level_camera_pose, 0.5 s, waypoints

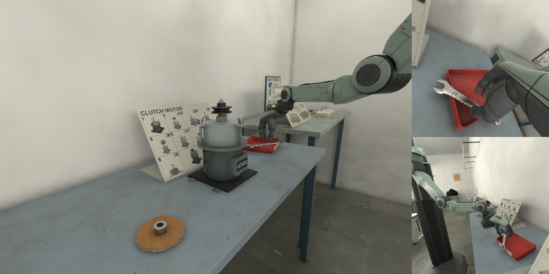R 314 258 995, -4 100 5, -26 -6 96, 32, tips 20 29 149, 30 81 150, 8 81 150, -13 48 79. Base. Camera 337, -1 24 97, 100 4 0
R578565499496600505474494596032t500500500i500500500m500500500r500500500 B500500500

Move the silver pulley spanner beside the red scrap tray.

R579566499496600504473495596029t499503500i500499500m500498500r500500501
